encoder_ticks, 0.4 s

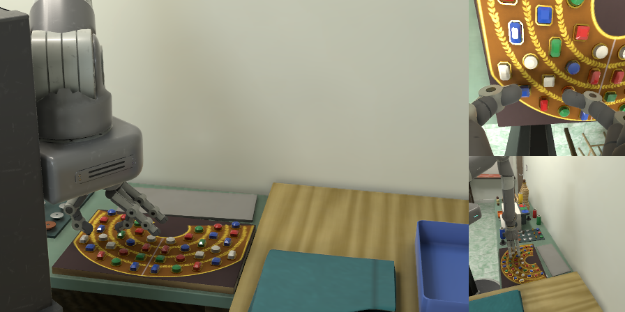R joints -58 55 -5 128 63 -3 47, 297 259 64, 7 -9 -99, 59 -80 11, 53, tips 0 -46 164, 30 125 157, 0 30 161, -30 124 157. Torso joints 898. Base. Camera -589 -1088 892, 64 67 -37, 73 -68 2
1393,2675,1992,3506,2768,2015,2577,53,0,-46,164,30,125,157,0,30,161,-30,124,157,898,0,0,2048

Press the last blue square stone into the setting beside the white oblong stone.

1323,2657,1775,3427,2673,2282,2581,41,0,-33,158,30,124,157,0,31,161,-30,125,157,898,0,0,2048
